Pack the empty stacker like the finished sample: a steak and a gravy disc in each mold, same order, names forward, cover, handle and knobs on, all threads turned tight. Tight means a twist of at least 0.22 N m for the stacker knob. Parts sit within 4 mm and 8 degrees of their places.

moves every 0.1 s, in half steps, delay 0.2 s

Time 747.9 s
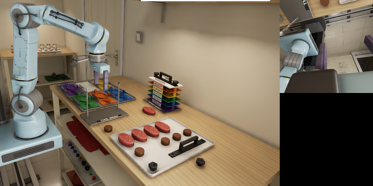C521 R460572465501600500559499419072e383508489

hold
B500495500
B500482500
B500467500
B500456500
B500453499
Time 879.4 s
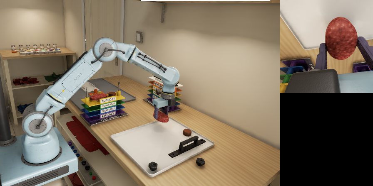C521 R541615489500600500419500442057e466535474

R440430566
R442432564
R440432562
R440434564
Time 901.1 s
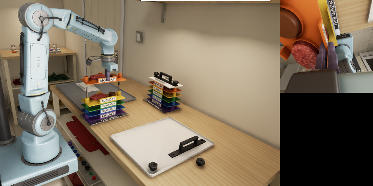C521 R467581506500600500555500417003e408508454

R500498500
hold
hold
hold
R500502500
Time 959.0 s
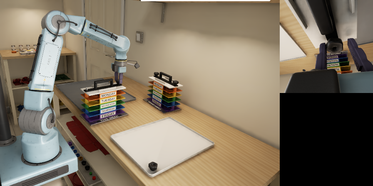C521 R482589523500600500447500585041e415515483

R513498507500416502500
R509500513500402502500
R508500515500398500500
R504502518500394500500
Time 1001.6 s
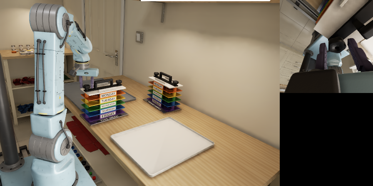C521 R437589498500600500600500509041e433508423

R509500485500408500500
R511500489502408500500
R513500491502408502500
R513500493500408502500
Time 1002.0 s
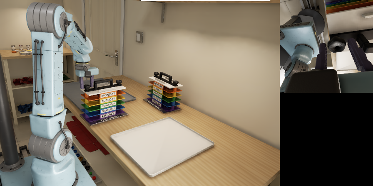C521 R439589495500600500570500571041e433508420

R516500496500408500500
R516500498500408500500
R516500500500406500500
R517500504500406502500
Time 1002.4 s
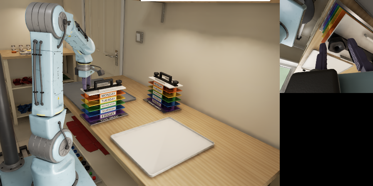C521 R442589493500600500508500600041e433508418

R515500507500408502500
R513500507500416500500
R507500505500450500500
R502500502500482500500
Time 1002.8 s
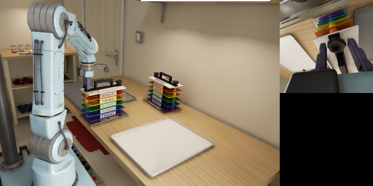C521 R445589494500600500443500582041e433508420

hold
hold
R496500504
R495498507500498500460
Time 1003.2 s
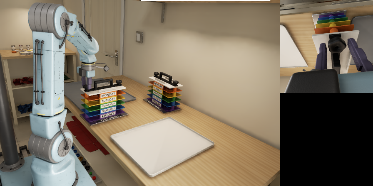C521 R446589495500600500431500573041e434508420

hold
hold
hold
R498500500500508500500
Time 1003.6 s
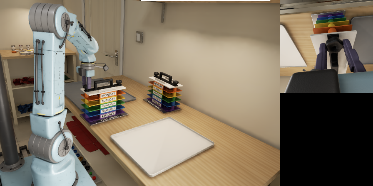C521 R445589495500600500431500572032e434508421

R496500496500542500500
R491500495500576500500
R489500495500592500500
R488500497500594500500
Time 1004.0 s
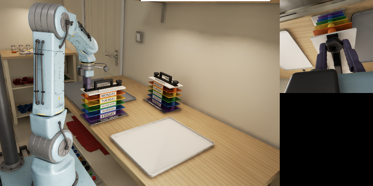C521 R444589495500600500447500585031e434508421

R488500499500594498500
R488500501500594498500
R488500505500592498500
R489502507500592498500
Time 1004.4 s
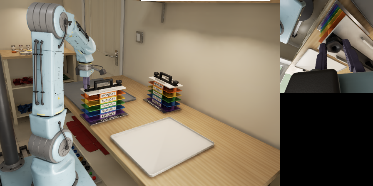C521 R442589494500600500515500599031e433508420

R491502509500592498500
R493500509498592498500
R493500511498596500500
R495500513498598500500
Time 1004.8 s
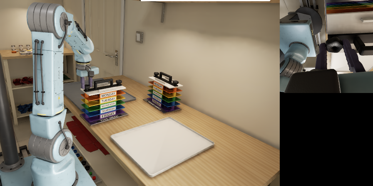C521 R439589496500600500574500567031e433508420

R497500512498598500500
R501500514498598500500
R503502514498598500500
R505500512498598500500
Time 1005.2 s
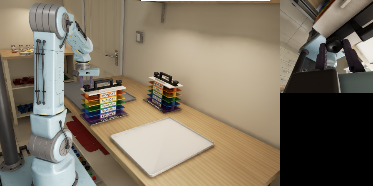C521 R438589498500600501600500500031e433508422

R507502511498600498500
R509502511498602498500
R511502509498600500500
R513502507498602500500
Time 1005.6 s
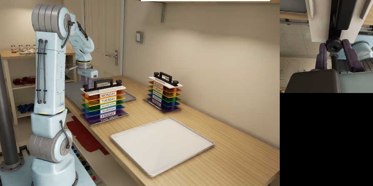C521 R439589501500600501574501433031e434509425

R514502503498600498500
R514502501498602498500
R514502499498604498500
R514500495498604498500
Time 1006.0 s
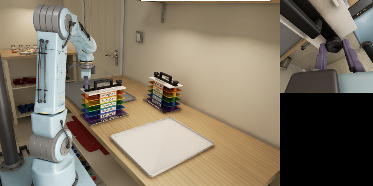C521 R442589502500600501507501400031e434509426

R513502493498604500500
R511502491498602500500
R509502489498600500500
R507502487498602500500
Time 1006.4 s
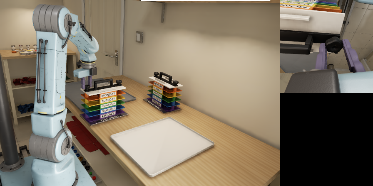C521 R445589501500600501435501424031e434509426

R505502487498600500500
R501500486498598500500
R499500488498586500500
R499500492498550500500
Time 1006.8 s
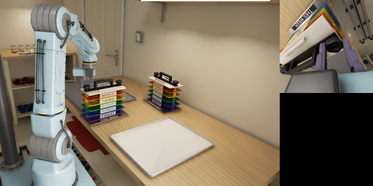C521 R446589499500600501401500489031e434509424

hold
hold
R500500500498500500510
hold
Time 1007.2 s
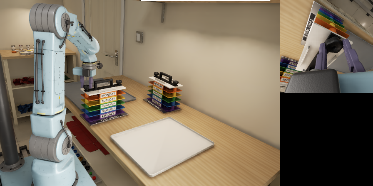C521 R446589498500600501402500520031e433508423

hold
hold
R498500500500498502500
R502500502500482502500
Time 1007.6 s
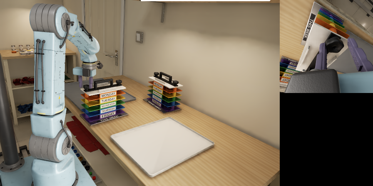C521 R446589497500600500402500520041e434508423

R507500505500458500500
R507500511500432500500
R504500516500412500500
R498502516500402500500
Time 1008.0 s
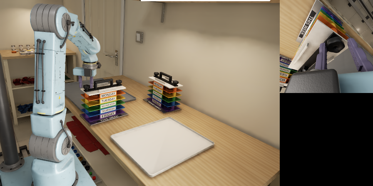C521 R447589498500600500400500498041e434508423

R491502515500400502500
R487500513500398502500
R487500511500396500500
R485500510500394500500e493500509
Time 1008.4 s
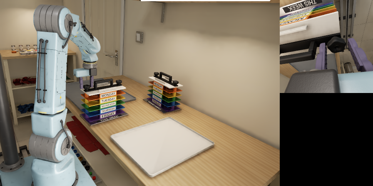C521 R446589502500600500427500432041e435509426

R482500506500396502500
R480500502500396502500
R484500498502396500500
R483500496502392500500
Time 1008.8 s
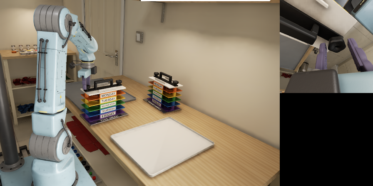C521 R442589503499600500496500400041e434509428

R483500492500394500500
R487500489500398500500
R488500485500398500500
R492500485500400500500
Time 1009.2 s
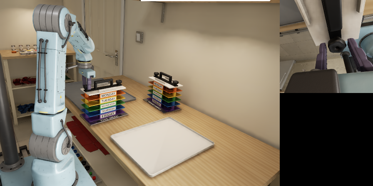C521 R439589502500600500568500427041e434509427

R494500484500404502500
R496500484500404502500
R500500484500404500500
R504500483502402500500
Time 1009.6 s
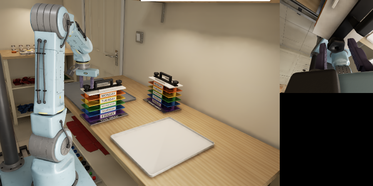C521 R437589499499600500600501492041e433508424

R506500483502404500500
R509498485500408500500
R511500489500408500500
R513500491500408502500
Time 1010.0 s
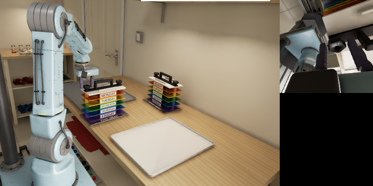C521 R438589495500600500580500560041e433508420

R513500493500406502500
R516500496500406500500
R516500498500412500500
R510500501500442500500
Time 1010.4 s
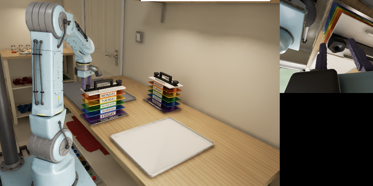C521 R441589493500600500523500597041e433508419

hold
R500500500500496500500
hold
hold
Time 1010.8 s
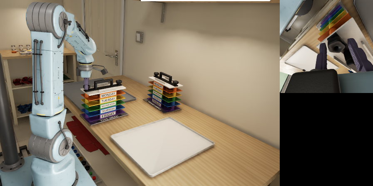C521 R443589493500600500488500599041e433508419

R500500504
R501500508500502500460
hold
hold
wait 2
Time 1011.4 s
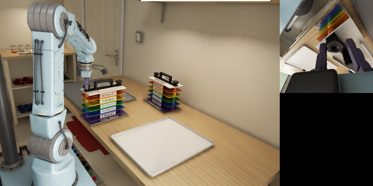C521 R443589494500600500489500599034e433508420

hold
R498500500500506500500
R494500501500538500500
R490500501500574500500
